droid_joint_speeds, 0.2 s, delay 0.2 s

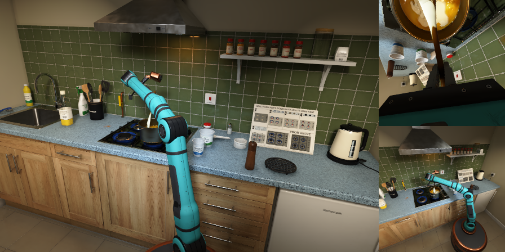R joints -72 12 67 -45 104 88, 420 594 290, 62 -31 -72, 44 90 -1, 13. Base. Camera -687 -526 720, 75 56 -36, 60 -80 3

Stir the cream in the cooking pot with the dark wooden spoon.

[0.00, 0.00, 0.01, 0.00, 0.00, 0.00, 1.00, 0.000, 0.000, 0.00]
